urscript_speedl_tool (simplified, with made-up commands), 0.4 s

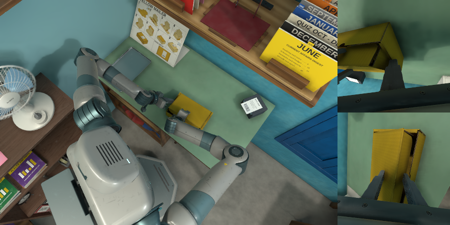R 104 1261 439, 32 82 47, -47 57 -68, 51. L 21 1279 548, 60 76 24, -65 29 70, 0. Base. Camera 1369, 0 94 35, 100 0 0

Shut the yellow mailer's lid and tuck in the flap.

right: speedl(in_tool([0.000, 0.019, -0.005, -0.17, 0.00, 0.00]), a=5)
right: rq_move(120)
left: speedl(in_tool([0.000, 0.000, 0.000, 0.00, 0.00, 0.00]), a=5)
left: rq_move(255)
set_base([0.000, 0.000, 0.000])
